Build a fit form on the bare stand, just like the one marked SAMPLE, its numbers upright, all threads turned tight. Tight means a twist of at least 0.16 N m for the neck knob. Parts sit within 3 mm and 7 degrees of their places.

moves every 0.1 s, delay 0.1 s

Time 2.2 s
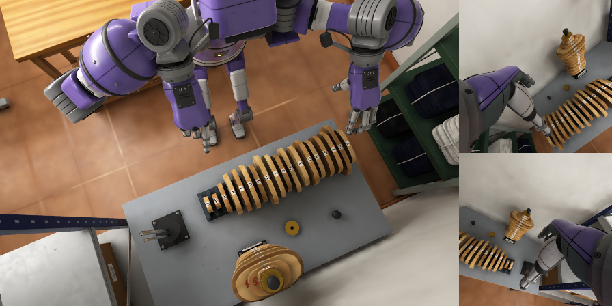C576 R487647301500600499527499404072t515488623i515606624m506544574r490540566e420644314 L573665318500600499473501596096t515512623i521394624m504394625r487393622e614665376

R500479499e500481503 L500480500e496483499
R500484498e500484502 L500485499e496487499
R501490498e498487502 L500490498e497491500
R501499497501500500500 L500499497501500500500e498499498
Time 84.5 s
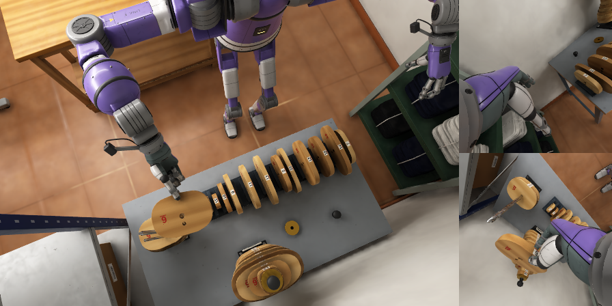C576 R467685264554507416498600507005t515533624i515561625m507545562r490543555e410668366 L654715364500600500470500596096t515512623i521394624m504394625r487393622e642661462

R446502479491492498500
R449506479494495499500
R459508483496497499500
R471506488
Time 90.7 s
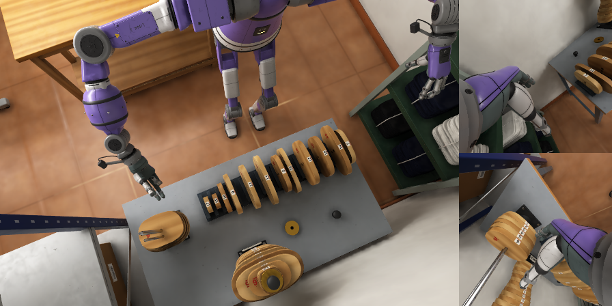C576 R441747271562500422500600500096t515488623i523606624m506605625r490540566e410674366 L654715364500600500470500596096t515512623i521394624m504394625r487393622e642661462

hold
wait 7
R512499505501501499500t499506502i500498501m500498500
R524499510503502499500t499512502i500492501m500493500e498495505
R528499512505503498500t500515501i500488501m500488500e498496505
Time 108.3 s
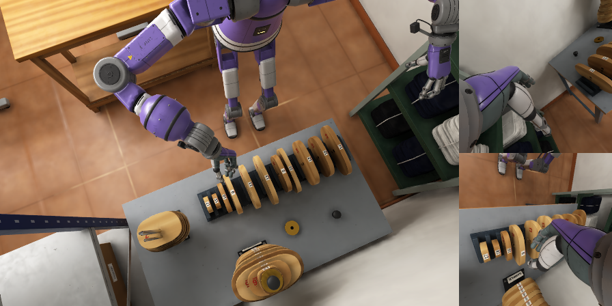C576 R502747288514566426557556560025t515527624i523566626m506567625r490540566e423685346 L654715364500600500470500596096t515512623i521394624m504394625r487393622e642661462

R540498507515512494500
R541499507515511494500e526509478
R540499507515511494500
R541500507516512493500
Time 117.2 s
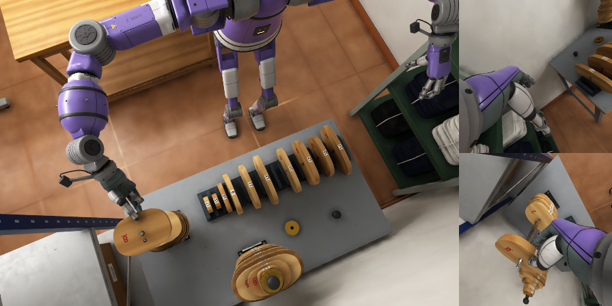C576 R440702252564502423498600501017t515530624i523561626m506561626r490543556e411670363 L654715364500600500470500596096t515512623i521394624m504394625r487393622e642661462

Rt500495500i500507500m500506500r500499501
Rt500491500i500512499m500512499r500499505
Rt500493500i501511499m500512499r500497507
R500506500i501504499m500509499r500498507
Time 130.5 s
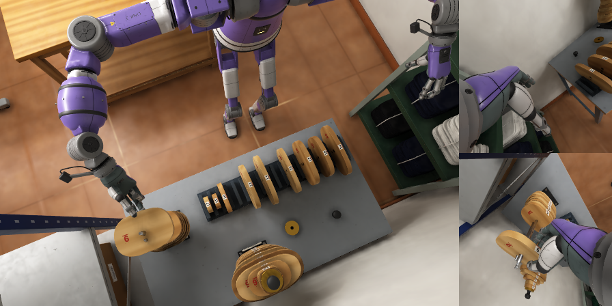C576 R439703254563497422504600500038t514522624i523575625m506574625r490540563e410669366 L654715364500600500470500596096t515512623i521394624m504394625r487393622e642661462

R500546500500500503500t501500500i501496500
R500552500m500498500
R500551500i500498500
R499542501500500501500m500499500
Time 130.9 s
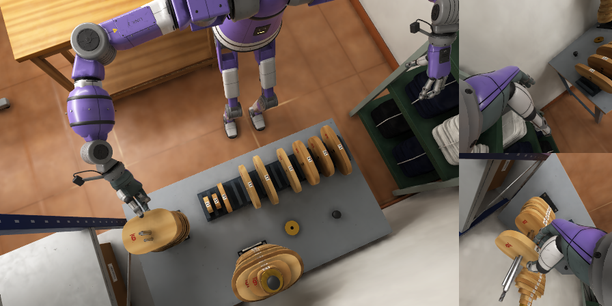C576 R440720254563499422501600500037t515521624i524573625m506573625r490540565e411672363 L654715364500600500470500596096t515512623i521394624m504394625r487393622e642661462

R499529501
R499518503
R498513506
R497510509
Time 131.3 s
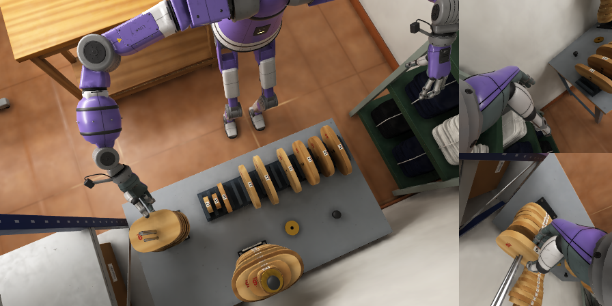C576 R439734254563500422500600499037t515521624i524573625m506573625r490540566e413677360 L654715364500600500470500596096t515512623i521394624m504394625r487393622e642661462

R496508511
R495505512
R494503513
R494500516501500500500
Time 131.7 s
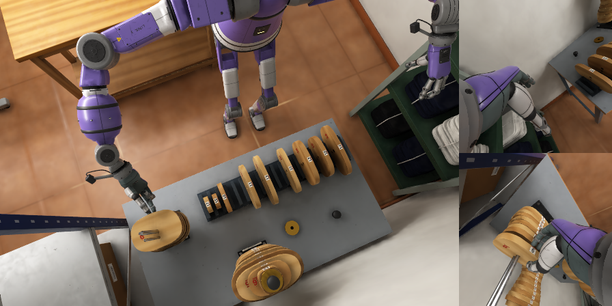C576 R438737258563500422500600500037t515521624i524573625m506573625r490540566e412676362 L654715364500600500470500596096t515512623i521394624m504394625r487393622e642661462

R494497522503501499500
R507497527506504497500t500504500i500495500m500495500
R525500529510508496500e492484520
R538503525512509496500t500504500e495489513
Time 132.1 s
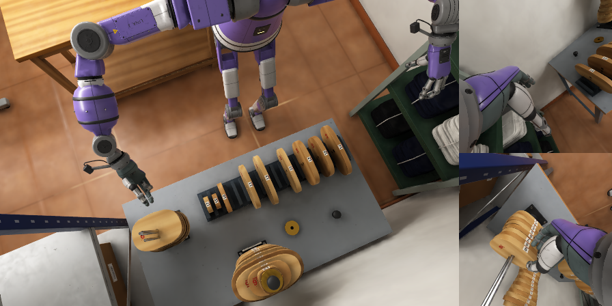C576 R436737266561502421502600504035t515522624i524571625m506571625r490540566e409671368 L654715364500600500470500596096t515512623i521394624m504394625r487393622e642661462

R540503518511508496500t500503500
R538502512509507495500t501511498i499495499m500495498r500500498
R537507512510507495500t500502500i500499500m500498500r500500501
R535503510510507496500t499498500i500501500m500501500r500500501
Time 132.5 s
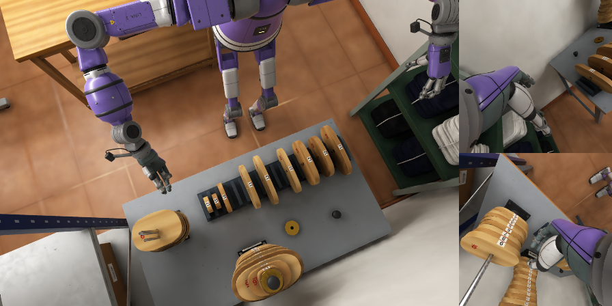C576 R451738275552512415508598518023t516528624i524566625m506567625r490540565e408667371 L655715364500600500470500596096t515512623i521394624m504394625r487393622e642661462

R533502510509507496500t499495501
R537503511510508496500
R544503513513510495500
R549502513514511494500
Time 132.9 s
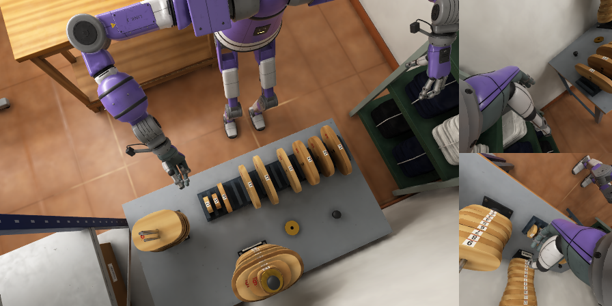C576 R466740280544521413516594530026t515527624i524567625m506567625r490540566e409668368 L654715364500600500470500596096t515512623i521394624m504394625r487393622e642661462

R552500513514512494500
R551500513515512494500
R549500513515511494500
R550500514515511494500
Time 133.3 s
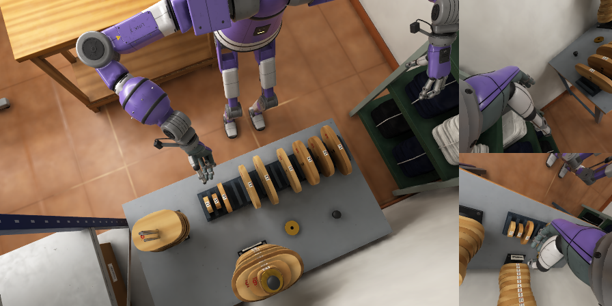C576 R486741286532536412529585545026t515527624i524567625m506568625r490540566e413678361 L654715364500600500470500596096t515512623i521394624m504394625r487393622e642661462

R550500513515511494500
R550500513515512494500
R550500513515512494500
R549501513515511494500e536526472
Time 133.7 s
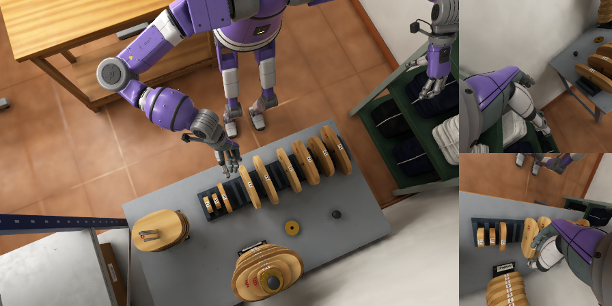C576 R506742292522552417544571556026t515527624i524567625m506568625r490540566e423693349 L654715364500600500470500596096t515512623i521394624m504394625r487393622e642661462

R549501512514511494500e539523473
R549500512514511494500e540521476
R550500513515511494500
R550500512515511494500
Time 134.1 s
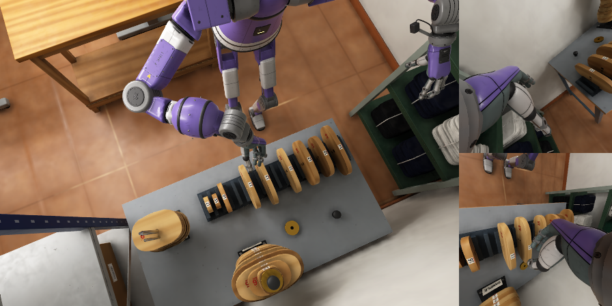C576 R526742298514567427558554560026t515527624i524567625m506568625r490540566e439703339 L654715364500600500470500596096t515512623i521394624m504394625r487393622e642661462

R551501513515511494500
R550501513514511494500
R550500512514511493500
R551500512514511493500
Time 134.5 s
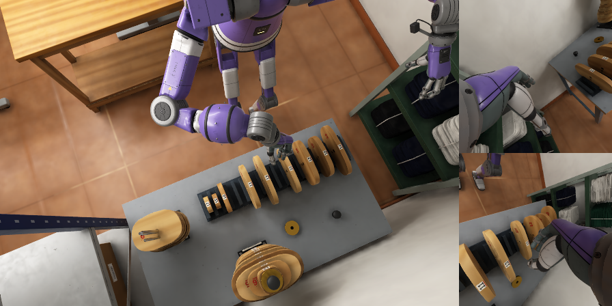C576 R547743304509580441572536560026t515527624i524567625m506568625r490540566e459711332 L654715364500600500470500596096t515512623i521394624m504394625r487393622e642661462

R553501513515511494500e545508495
R553502513514511494500
R554503513514511494500
R552505512513510494500
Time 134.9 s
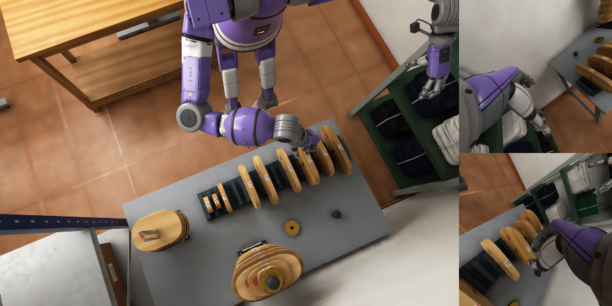C576 R568744310508590458583518553026t515527624i524567625m506568625r490540566e478714331 L654715364500600500470500596096t515512623i521394624m504394625r487393622e642661462

R550507511513510494500
R543511509511508495500
R527514505506505497500
R513513501502502498500
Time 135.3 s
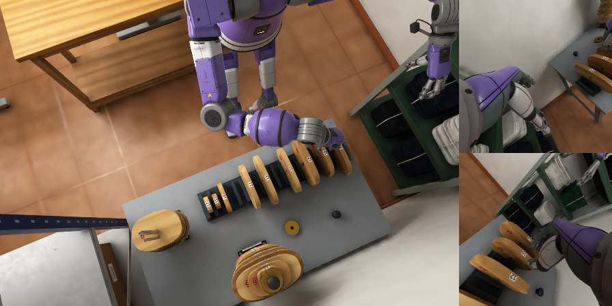C576 R589747316509596475591503542026t515527624i524567625m506568625r490540566e495717334 L655715364500600500470500596096t515512623i521394624m504394625r487393622e642661462

hold
R501502500500500499500
hold
hold
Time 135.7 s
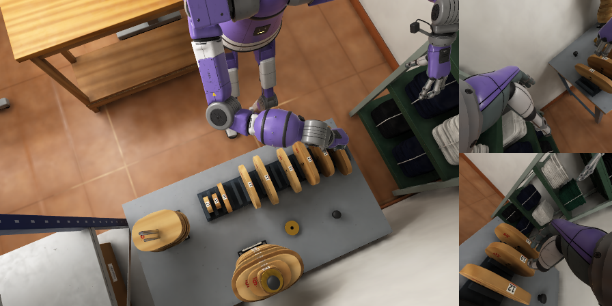C576 R592751316510597476591500541026t515527624i524567625m506568625r490540566e498718335 L654715364500600500470500596096t515512623i521394624m504394625r487393622e642661462

R499508499
R499516499
R500521499
R501519499t500503500i500498500m500498500
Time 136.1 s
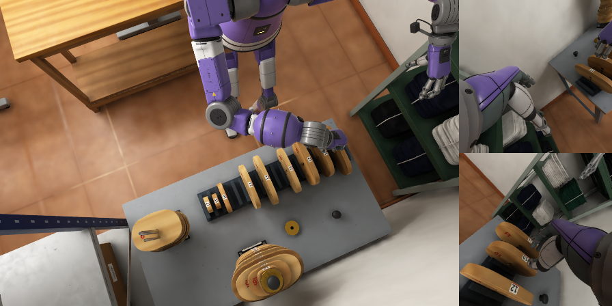C576 R592754316510597477591500541026t515527624i524567625m506568625r490540566e497720336 L654715364500600500470500596096t515512623i521394624m504394625r487393622e642661462

R501520498t500505500i500496500m500496500
R501519497t500505500
R501516497t500504500i500496500m500496500
R501514498t500504500i500496500m500496500
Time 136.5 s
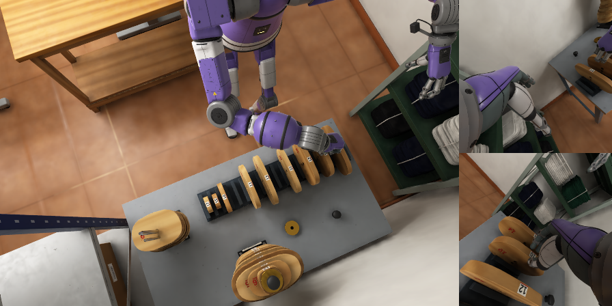C576 R593762315511597477591500541019t515531624i524564625m506564625r490540566e498722338 L654715364500600500470500596096t515512623i521394624m504394625r487393622e642661462

R501510499t500499500i500496500m500496500
R501508499t500504499i500499500m500499500
Rt501514495i499495498m500496497r500500498
R500502500t503524491i498492497m500492496r500500497
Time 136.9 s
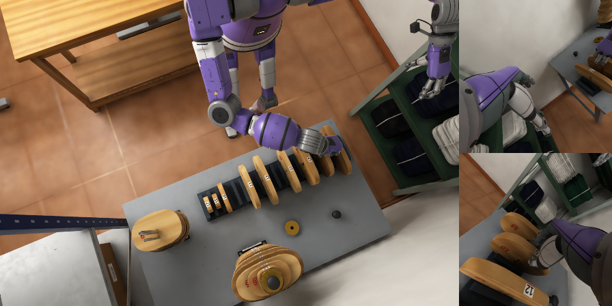C576 R593766314511597476591500541016t515531625i524561625m506561625r490540566e499723339 L654715364500600500470500596096t515512623i521394624m504394625r487393622e642661462

Rt503525490i498489496m499490495
R500499500t503523491m499489495r500500497
R500491500i499488496r500500497
R500479500
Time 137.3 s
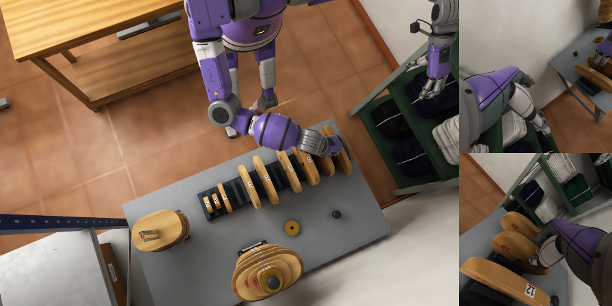C576 R593767314511597476591500541013t515534623i523562625m506562624r490540563e499723339 L654715364500600500470500596096t515512623i521394624m504394625r487393622e642661462

R500462499r500501497
R500451500
R500442500500499501500
R499443500499498503500r500501497
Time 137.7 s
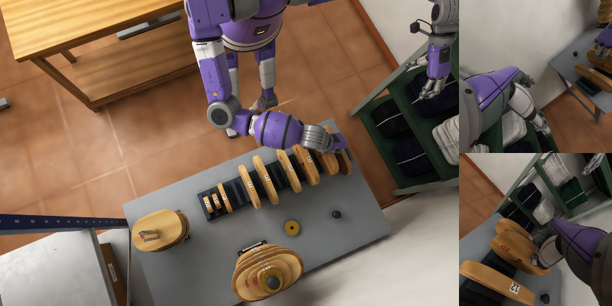C576 R593753314511597476591500541013t515534624i524561625m506562624r490541559e499719336 L654715364500600500470500596096t515512623i521394624m504394625r487393622e642661462

R495448498497493506500
R489456496495489510500
R484467494493486513500
R481476494492486513500
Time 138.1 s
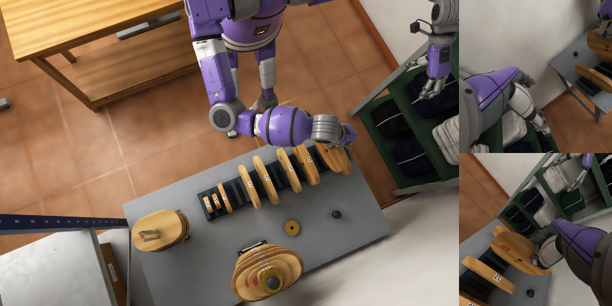C576 R591732313505596473587509549013t515534624i524561625m506562624r490542556e502707329 L655715364500600500470500596096t515512623i521394624m504394625r487393622e642661462

R479481493492486512500
R477483492492486512500e496476488
R475484491491486512500e490471486
R473485491490486511500e485471487
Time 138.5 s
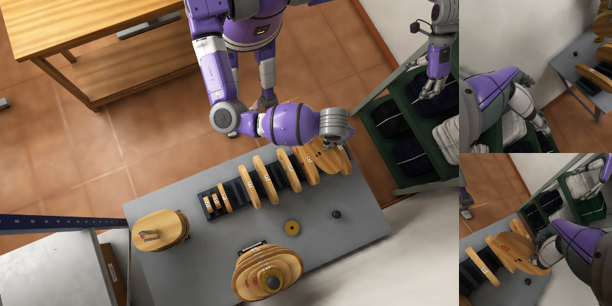C576 R582723310496592461572530563013t515534624i524561625m506562624r490542556e502697324 L654715364500600500470500596096t515512623i521394624m504394625r487393622e642661462

R470484491489486510500e481469488
R468486490489486510500e479473490
R467486489489486509500e478479493
R467488490489486509500
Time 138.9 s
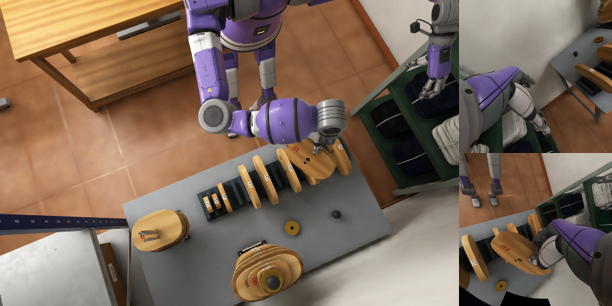C576 R570717305492584446553549569013t515534624i524561625m506562624r490542556e495685318 L654715364500600500470500596096t515512623i521394624m504394625r487393622e642661462

R467487490488487508500
R466488489487487508500
R464487488486486507500
R464488488487486506500
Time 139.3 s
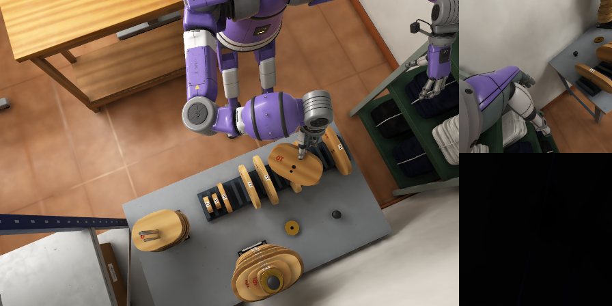C576 R556711300496572431533566567013t515534624i524561625m506561624r490542556e484680317 L655715364500600500470500596096t515512623i521394624m504394625r487393622e642661462

R462487487487486505500
R460486487486486505500
R459487487486486504500
R457486486485486503500
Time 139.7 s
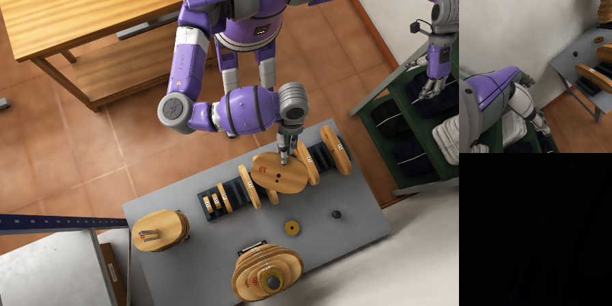C576 R541705294507558418515580558013t515534624i524561625m506561624r490542556e468677318 L654715364500600500470500596096t515512623i521394624m504394625r487393622e642661462

R456485485486487502500
R454484484486487502500
R450484482485486501500t503523491i497487495m500490496r500501500
R448483481485486501500
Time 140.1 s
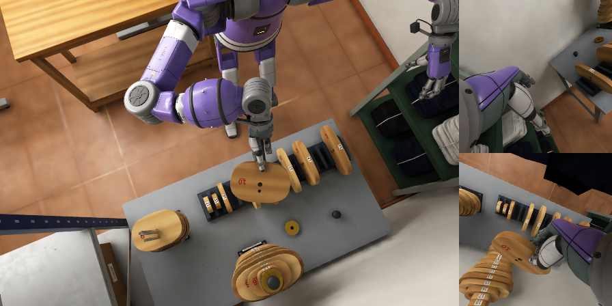C576 R523699287522540411502591542013t515534624i524561625m506561624r490542556e446675325 L654715364500600500470500596096t515512623i521394624m504394625r487393622e642661462

R446482481486487500500
R446481480487488499500
R447482480488489498500
R446483479488489498500
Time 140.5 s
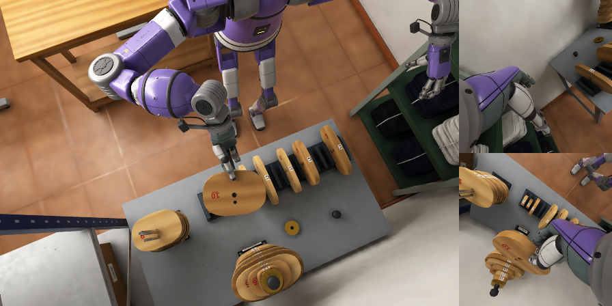C576 R503691279539523411497597523013t515534624i523561625m507561624r490543556e423673344 L654715364500600500470500596096t515512623i521394624m504394625r487393622e642661462

R446486480489490498500
R445488479490491498500
R445491478492492498500
R445494478492492498500
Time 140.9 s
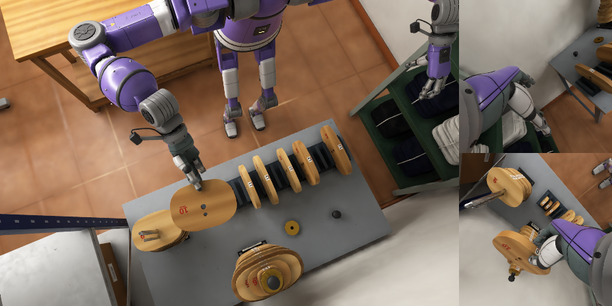C576 R481685270552508415498600508013t516534624i523561625m507561624r490543556e411668363 L654715364500600500470500596096t515512623i521394624m504394625r487393622e642661462

R445499478493493498500
R445503478493495499500
R446507478495496499500
R449509479496497499500
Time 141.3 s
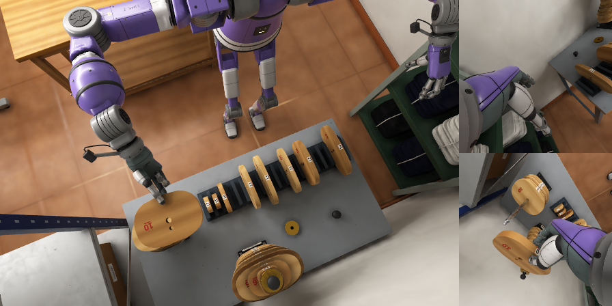C576 R458683261560499420501600499013t516534624i523561625m507561624r490543556e408666370 L654715364500600500470500596096t515512623i521394624m504394625r487393622e642661462

R461509483
R472507488
R486504494
R496501498
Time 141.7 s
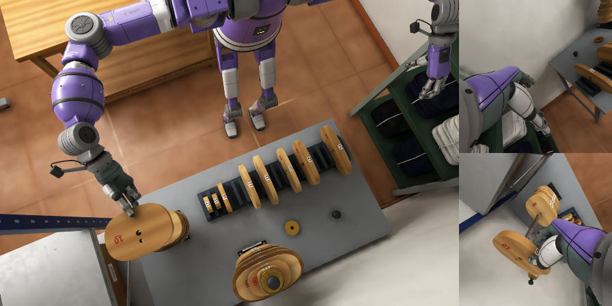C576 R441687253562495422502600496013t516534624i523561625m507561624r490543556e409667367 L654715364500600500470500596096t515512623i521394624m504394625r487393622e642661462

hold
hold
R500503501499501501500
R500508501498501502500
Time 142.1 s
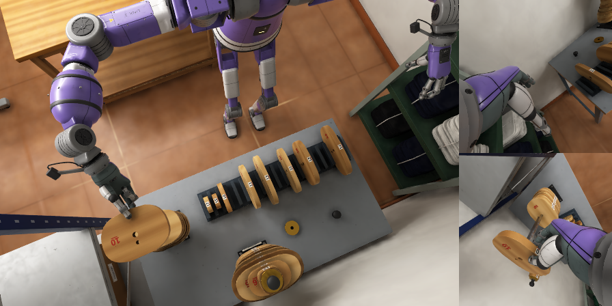C576 R440687252562496422502600496013t516534624i523561625m507561624r490543556e410668366 L654715364500600500470500596096t515512623i521394624m504394625r487393622e642661462

R500513501
R500515500
R500517500
R500517500
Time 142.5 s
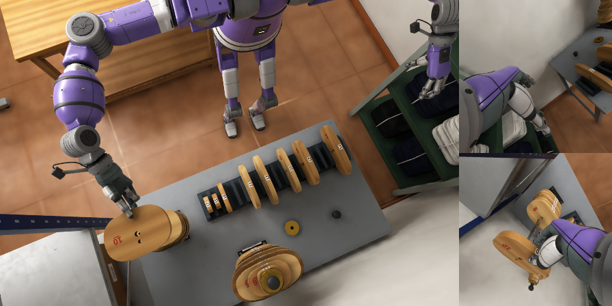C576 R440692253562495421500600494013t516534624i523561625m507561624r490543556e409668367 L654715364500600500470500596096t515512623i521394624m504394625r487393622e642661462

R500517501t501523492i499488496m499491497
R500516500t501517494i499491497m499493498
R500514500t500506498i500497499m500498499
R500511500t500499500i499500500m501500500
